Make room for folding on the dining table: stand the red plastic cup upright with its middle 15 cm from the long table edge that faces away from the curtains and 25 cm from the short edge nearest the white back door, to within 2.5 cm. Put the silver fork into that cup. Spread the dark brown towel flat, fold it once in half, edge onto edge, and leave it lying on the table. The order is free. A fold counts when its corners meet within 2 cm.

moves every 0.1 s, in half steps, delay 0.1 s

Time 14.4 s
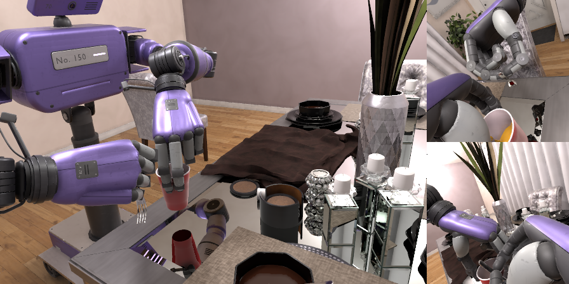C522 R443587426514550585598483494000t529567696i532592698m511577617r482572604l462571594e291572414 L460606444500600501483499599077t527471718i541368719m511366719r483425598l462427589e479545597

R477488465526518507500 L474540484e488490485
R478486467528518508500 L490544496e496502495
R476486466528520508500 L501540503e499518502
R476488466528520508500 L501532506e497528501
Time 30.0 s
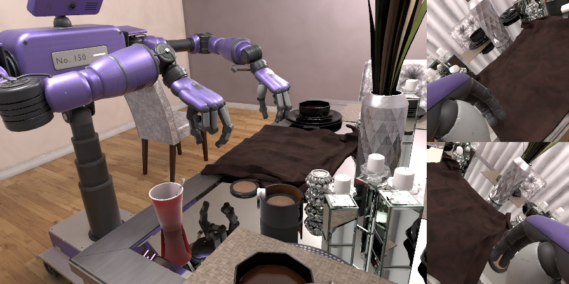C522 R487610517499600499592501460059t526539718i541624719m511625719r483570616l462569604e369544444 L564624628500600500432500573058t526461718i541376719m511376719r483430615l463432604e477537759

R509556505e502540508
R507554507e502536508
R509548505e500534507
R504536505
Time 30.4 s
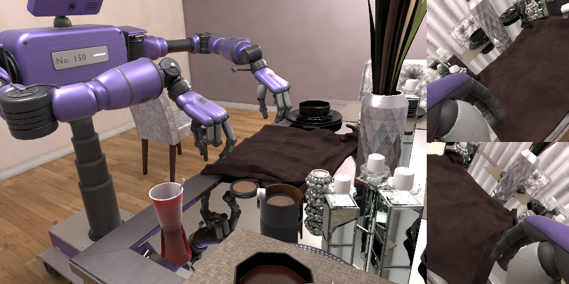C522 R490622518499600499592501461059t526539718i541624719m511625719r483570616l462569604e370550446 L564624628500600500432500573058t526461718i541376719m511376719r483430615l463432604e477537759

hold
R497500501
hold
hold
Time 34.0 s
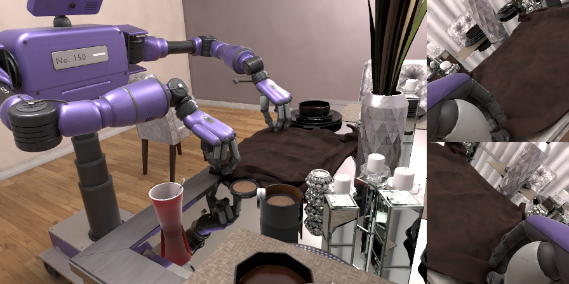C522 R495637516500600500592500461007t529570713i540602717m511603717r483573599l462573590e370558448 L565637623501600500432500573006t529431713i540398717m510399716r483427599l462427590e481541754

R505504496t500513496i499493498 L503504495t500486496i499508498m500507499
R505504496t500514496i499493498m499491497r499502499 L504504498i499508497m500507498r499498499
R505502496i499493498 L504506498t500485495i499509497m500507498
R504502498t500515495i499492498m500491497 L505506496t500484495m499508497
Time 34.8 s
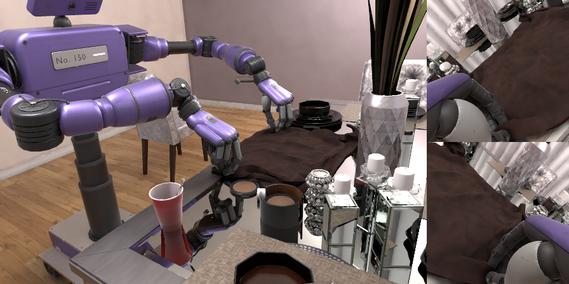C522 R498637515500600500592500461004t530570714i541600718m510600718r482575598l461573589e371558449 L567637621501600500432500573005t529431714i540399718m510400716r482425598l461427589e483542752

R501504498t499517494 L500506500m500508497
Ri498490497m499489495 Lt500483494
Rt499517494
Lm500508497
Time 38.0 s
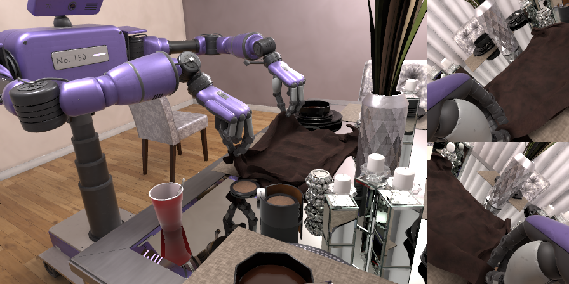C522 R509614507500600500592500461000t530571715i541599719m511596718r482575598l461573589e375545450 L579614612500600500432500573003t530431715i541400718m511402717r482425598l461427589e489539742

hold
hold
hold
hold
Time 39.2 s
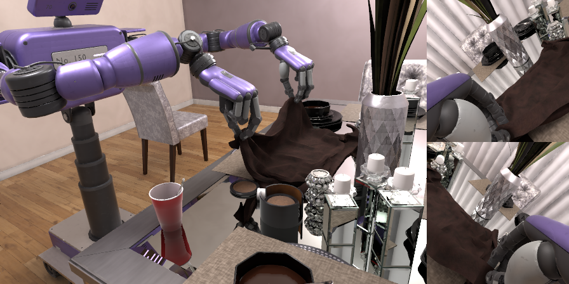C522 R517590499504600497592495461000t530571715i541599719m511596718r482575598l461573589e376532451 L589591604504600497432504573003t530431715i541400718m511402717r482425598l461427589e495533733

R506398478498500496500 L514396478
R500394481e507454511 L507394481
R492394486e505452510 L500394486499500497500
R486390489500502500500e506452513 L491388492499500497500
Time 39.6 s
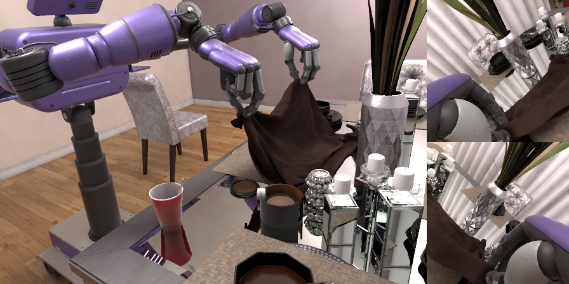C522 R518567494506600497592493461000t530571715i541599719m511596718r482575598l461573589e376520451 L592567599505600496432506573003t530431715i541400718m511402717r482425598l461427589e498526726

R475398494e506458513 L480396497502500501500e515486460
R474394496502500501500e503456514 L480396497502500501500e516458451
R466398498502500504500e503456514 L473400502505500503500m499510496
R461394502502500504500e502452515 L465392504503500502500
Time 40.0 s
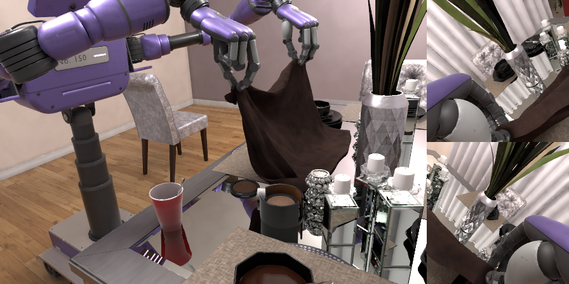C522 R513545493504600498592495461000t530571715i541599719m511596718r482575598l461573589e374509451 L588546599504600497432504573003t529431715i541400718m511402718r482425598l461427589e499517722

R452400506501500506500e500456514 L455400512504500505500
R442410514e494464506 L445412520i498512496
R432420519502500504500e489470498 L437418522
R419434525e485476493 L424432531503502502500
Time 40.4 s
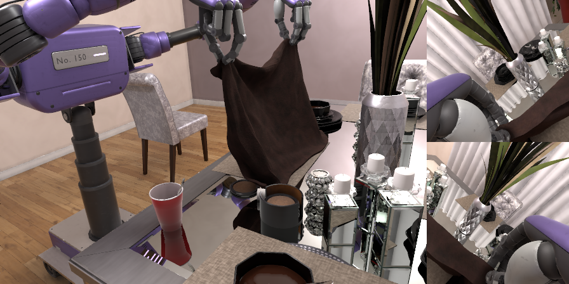C522 R500526495503600499592497460000t530571715i541599719m511596718r482575598l461573589e369499450 L576526602502600499432502573003t529431715i541401718m510402718r482425598l461427589e497509723

R410446531e481478488 L416442537t500480493
R407460536 L412462544
R406468541 L411470546m500510496
R406478545 L410478550t500479493
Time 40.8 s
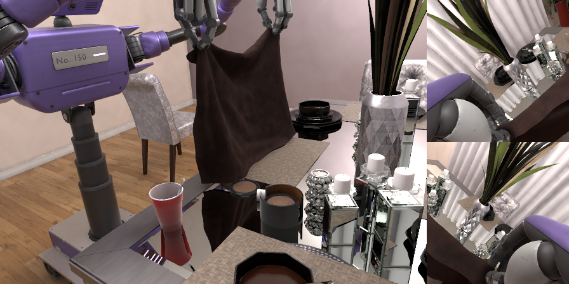C522 R481517502505600499592496460000t530571715i541599719m511596718r482575598l461573589e361494443 L558517611504600499432503573003t530431715i541401719m510402718r482425598l461427589e492508733

R407484548e487486494 L411482553
R410490555e476462497 L410490557i498513496
R412494558e475458499 L411498560m499511495
R413504561e472456499 L414504560t500479492
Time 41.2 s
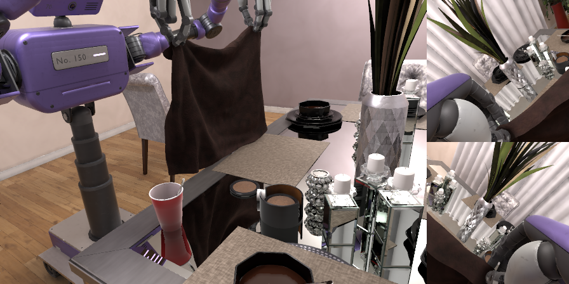C522 R461515513504600499592496460000t530571715i541599719m511596718r482575598l461573589e353486441 L538515622504600499432503573003t530431716i541401719m511402718r482425598l461427589e485511746

R419516558e479472499 L422516558t500478492
R436544547e496506495 L436546547i498513495m500511495
R457574532e507538485 L457574532
R481594516502498508500 L482594514
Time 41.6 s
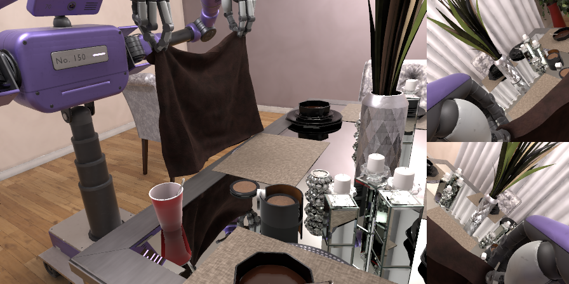C522 R448521522504600499592496460000t530571715i541599719m511596718r482575598l461573589e349481440 L525521632504600499432504573002t530431716i541401719m511403718r482425598l461427589e479516755

R496602502 L496600502
R504604498 L503602499
R508600495e511572479 L509598494
R525584483500500500500e505564480 L526586481497500501500
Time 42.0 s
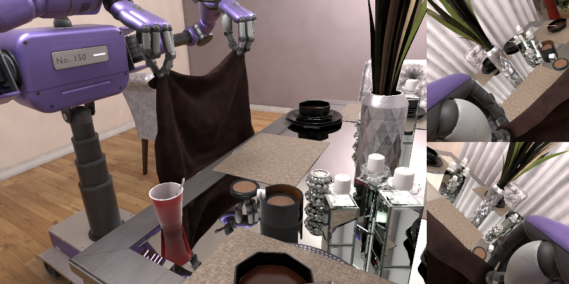C522 R448546522501600499592499461000t530571715i541599719m511596718r482575598l461573589e351495435 L525546632501600501432500574002t530431716i541401719m511403718r482425598l461427589e472524764

R547568466498500496500e503556483 L549572467495500497500
R566550451497500493500 L566552454493500493500
R574534445496500491500 L575536448494500491500
R577524444495502490500e508558491 L577526444492498490500e548496450
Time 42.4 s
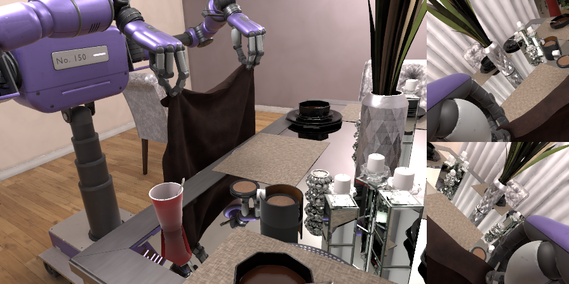C522 R459558514503600497592496461000t530571715i541599719m511596718r482575598l461573589e352501433 L537557624503600498433503574002t530431716i541401719m511403718r482425598l461427589e474525762

R575524443495502490500e511560493 L577526444491498488500
R577526444494500487500e509554494 L579526445491498485500
R578526442493500484500e504546493 L577528444490500486500
R577522444493502484500e507538497 L576526441490500486500
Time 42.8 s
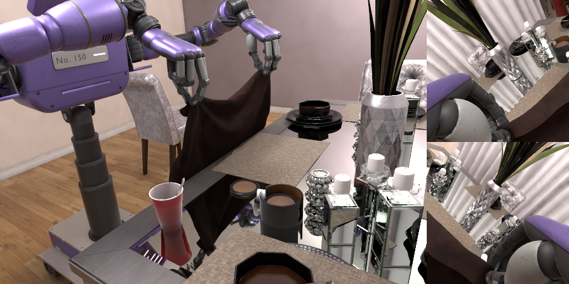C522 R480564500508599493592489462000t530571715i541599719m511596718r482575598l461573589e355511433 L557563609508599494433510574002t530431716i541401719m511403718r482425598l461427589e484525751

R575526443495502485500e512542500 L577530444491498488500
R580522443493500484500e512542503 L581526445491498485500e529510461
R577524444493500484500e516544505 L579526445491498485500e537516440
R577524444493502484500e516542508 L576526446491498485500
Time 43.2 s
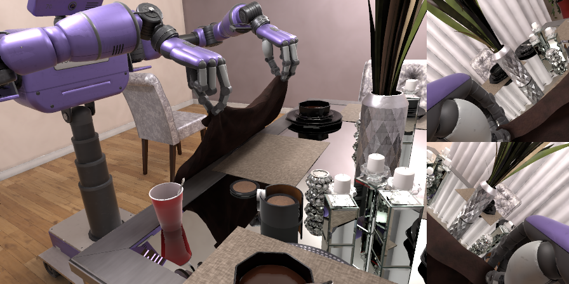C522 R495569489513599489591484462000t530572715i541600719m511596718r482575598l461573589e357515434 L573569598513599491434515573002t530430716i541401719m511403718r482425598l461427589e489525743

R576526441493502484500e520542510 L577530444490498486500e538526432
R579524441493500484500e523540512 L581526442488498485500e536532426
R574530445494500487500e526552516 L578536447492498486500e535534428
R581518442493502481500e526540519 L581524445489498484500e533524424
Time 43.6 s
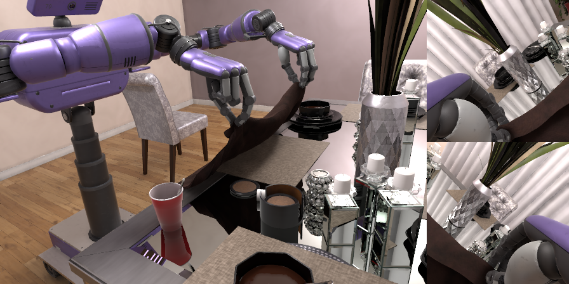C522 R516577475519597485590477463000t530572715i541600719m511596718r482575598l461573589e362521437 L593576584519597486435523572002t530430716i541401719m511403718r482425598l461427589e498529727

R575522443493502484500 L575526448491498485500e532530418
R573524446493500481500 L575526448489498484500e529532419
R567534449492500483500 L570540452491498485500m499511495e523536425
R549556462492502483500 L551560463489498484500e517540447
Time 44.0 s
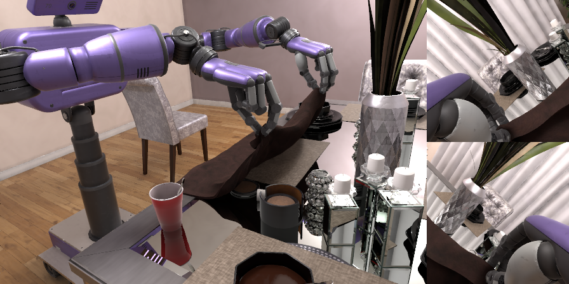C522 R532583463524595482589471464000t530572715i541600719m511597719r482575598l461573589e368526442 L610583572524595482436529571002t530430716i541401719m511403718r482425598l461427589e503533713

R531564477491502480500 L531570477489498484500e508546468
R514572490490500482500 L515576491489498484500
R511572493492500483500 L511574493489498484500
R511576493494500487500e511568516 L509580494492498486500i498514495
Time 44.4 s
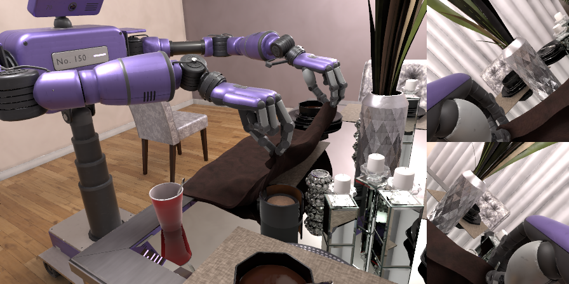C522 R538598458533592477585461466000t530572715i542600719m511597719r482575598l461573589e368538442 L616598568533592477439539569001t530430716i541401719m511404718r482425598l461427589e503541712

R511578493493500489500e513560520 L510580492493500489500
R509562494494500491500e512556522 L507566493494500491500t499478492
R504546498495500492500e511550521 L502548497494500494500
R501520498e512534519 L498522499496500495500
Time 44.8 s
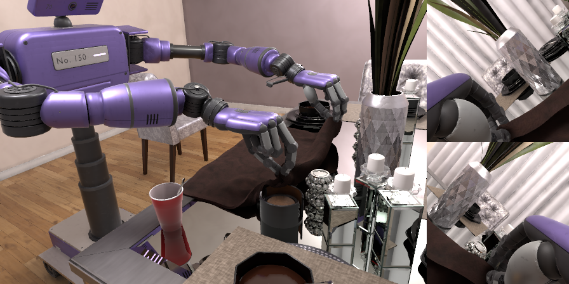C522 R541612456537589473583455467000t530572715i542600719m511597719r482575598l461573589e368546443 L619611566537589474441544567001t530430716i542401719m511404718r482425598l461427589e503548711

Ri497486495e514516516 L496508502
hold
R496500502
hold
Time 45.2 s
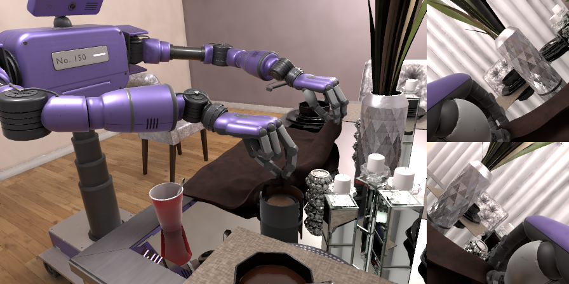C522 R541613456539588473582453467000t530572715i541600719m511597719r482575598l461573589e368549443 L619613565539588473441546567001t530430716i542401719m511404718r482425598l461427589e502551711

hold
hold
hold
hold
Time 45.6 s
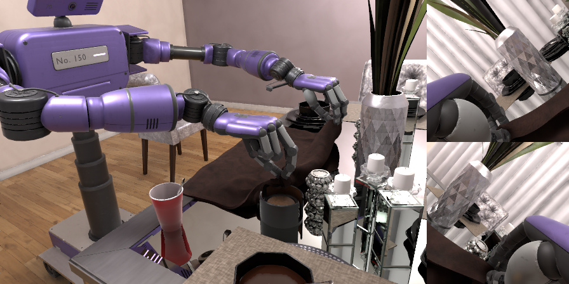C522 R541613456539588473582454467000t530572715i541600719m511597719r482575598l461573589e368549443 L619613565539588473441546567001t530430716i542401719m511404718r482425598l461427589e502551711

hold
hold
hold
hold
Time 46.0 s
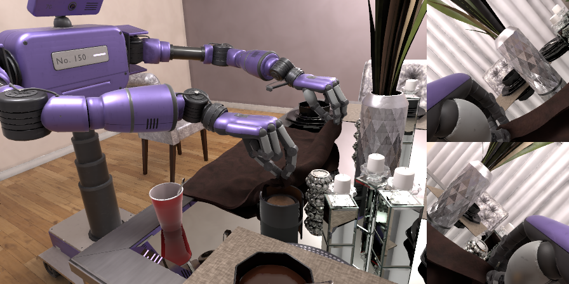C522 R541613456539588473582454467000t530572715i541600719m511597719r482575598l461573589e368548443 L619613565539588473441546567001t530430716i542401719m511404718r482425598l461427589e502551711

R496498502t499517494i498487496m500491495 L493500503t499481493i497512496m499509496
R492498505t498501498i499499498m500502498r500497504l501499503 L491500506t498496497i498501498m500497498r500503504l502502504
R490498505t496480502i500514500m500518500r500496511l501498507 L490498508t497518501i499485500m500482501r500504511l502503509
R490498505t496470503i499516500m500524501l501497508 L490496508t496528502i500478500m500480501r500502510l501503508
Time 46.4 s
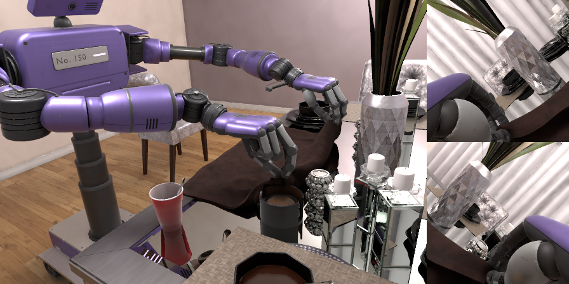C522 R540613457539588473582453467010t528568715i541604718m511603718r482572604l462572593e368549443 L618613566539588473441546567011t529434715i541396719m511397718r482428604l463430594e502551712

R491498504t498470503i500519501m500521502r500499506 L490498505t497528503i501480501m500479502r500501506l500501505
R491500504t499478501m500509500r500500504l500499503 L490500505t499513501i500491501m500490501r500500504l500501503
R489502503t499485500i501505500m500502500r500500504l501500503 L491500506t500503500r500500504l501500503
R487500502t499490500m500499500r500500504l501500503 L490496508i500501500r500500504l501500503
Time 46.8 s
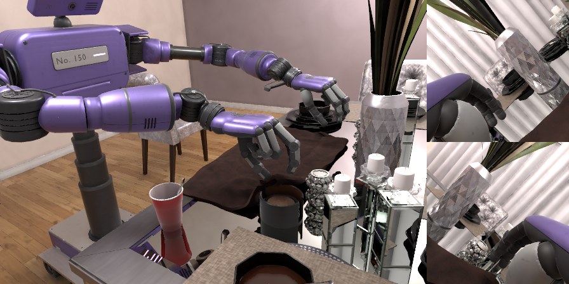C522 R539613458539588473582453467060t527537717i541623719m511623719r482571612l462570600e367549442 L617613568539588473441546567056t526459718i541377720m511378720r483429612l462431601e501552714

R478482510t499495500r500500504l501500503 L477478514t500499500r500500503l501500503
R467460519t499500501 L464456525r500501503
R451442531502500504500t499503501l501499502e492478490 L452442543502500504500l500501502
R439442538505502508500t500508500e490464486 L445444558505498508500
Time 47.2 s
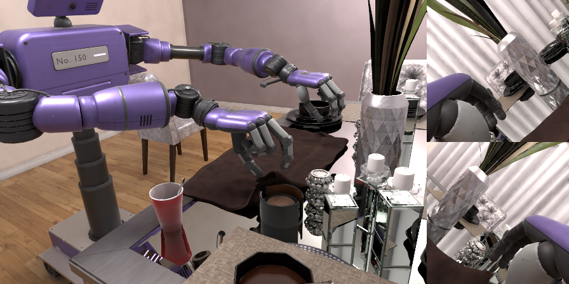C522 R532606461539588473582453467062t526534718i542622719m511622719r482571615l463569603e363546438 L610605573539588473441546566054t526458718i541378720m511377720r483430616l463432604e498549722

R428458533509504515500t500508500 L449464572509498515500
R417484528514506523500 L455490585514496523500
R414496522517506525500l500500501e485480486 L464500588515494526500
R412504521520506529500e487482490 L464506593515494528500
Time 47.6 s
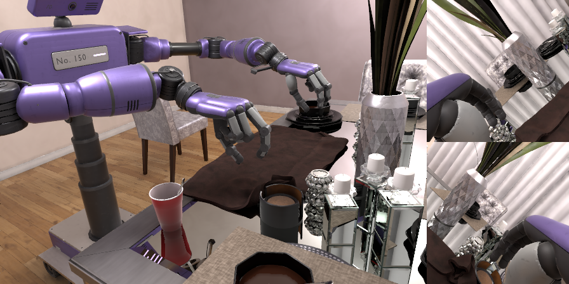C522 R514602468529594480585465460054t526541718i542623719m511622719r483571616l463569604e356540432 L600601591530594481433534566054t526458718i542378720m511378720r483430616l462432604e493542735

R410504520520508529500e489484491 L465506594515494528500
R413508519520508529500e491486492 L468508593515494528500
R412518521518508528500 L465516594518494528500e499488502
R416522521516506527500 L464518588516494524500e499488502
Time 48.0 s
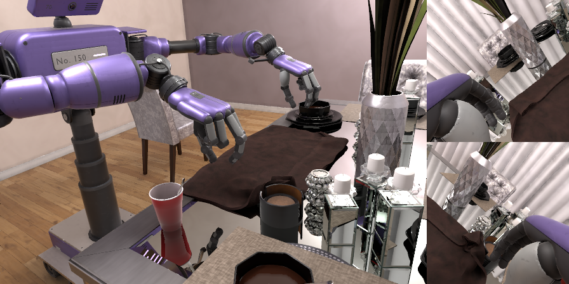C522 R494605472512599492586486451054t526541718i542623719m511622719r483571616l462569604e350537427 L592605612512599492426514565054t526458718i542378720m511378720r483430616l462432604e488537744

R421532529514504523500 L458528582513494520500e497498505
R426550532510504518500 L452548574513496517500e497504505
R438562532 L451566559509498512500
R449564532502500508500 L453570546
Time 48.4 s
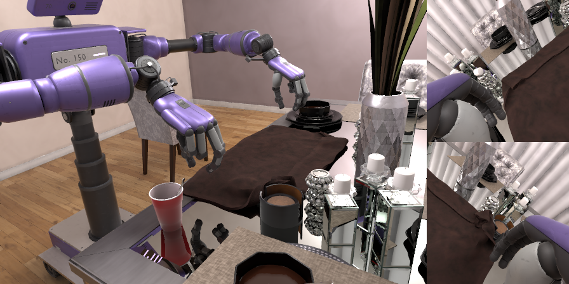C522 R479613478503600500585497448054t526541718i542623719m511622719r483571616l462569604e346539425 L583612626502600499423503564054t526458718i541378720m511378720r483430616l462432604e484536750

R459554529 L457560535
R472538523 L470542522
R485520512 L485520512
hold
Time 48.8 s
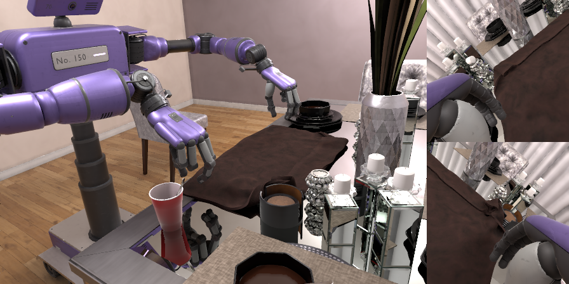C522 R471624483501600500585499448054t526541718i542623719m511622719r483571616l462569604e344546424 L575624632502600500423501563054t526458718i542378720m511378720r483430616l462432604e478537757

L497498501
L497498501
R499502502 L497502501
R502520501 L498518499
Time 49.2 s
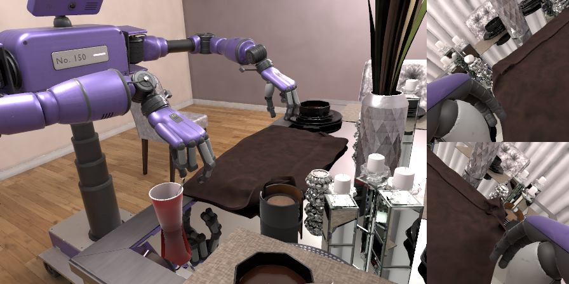C522 R471624483500600500586500448054t526541718i542623719m511622719r483571616l462569604e344546425 L575624632500600500423500563054t526458718i541378720m511378720r483430616l462432604e479537757

R503538499 L500536496499500502500
R504548498 L500546496
R504542498e506526509 L499542497
R499532502e506522509 L494534501500498500500
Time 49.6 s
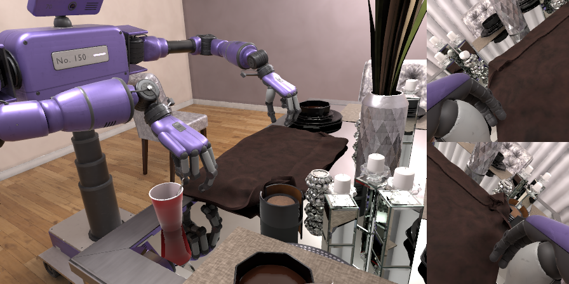C522 R472633483499600500586501448054t526541718i542623719m511622719r483571616l462569604e345550425 L575632631499600500423499564054t526458718i541378720m511378720r483430616l462432604e480539755

R498526503e505522508 L496526502
R496518502 L499516502
hold
hold
